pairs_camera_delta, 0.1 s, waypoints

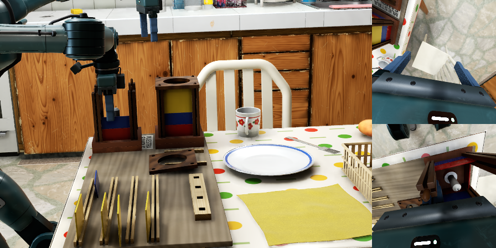R -205 -22 1565, 4 96 29, -7 -28 96, 1. L -117 -281 1833, 4 96 29, -31 -26 91, 110. Base. Camera 532, -3 -96 -29

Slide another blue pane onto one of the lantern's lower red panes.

R: rotation rx=-0.2 ry=+0.3 rz=-0.9 grip=+12 | L: position x=-1 y=+0 z=+0 | base forward=+0 left=+0 turn_left=+0.0
